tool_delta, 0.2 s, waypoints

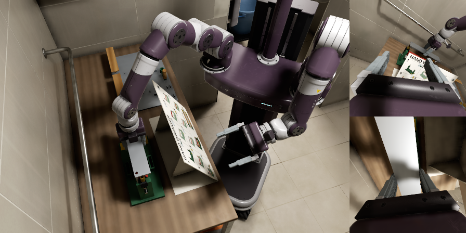R -181 943 588, 0 100 1, 96 0 29, 58. L 142 826 485, -92 32 -22, -32 -34 88, 94. Base. Camera 1170, -2 80 60, 100 3 0

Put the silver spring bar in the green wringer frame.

R496498497500500501488 L500500500500500500500 B500500500
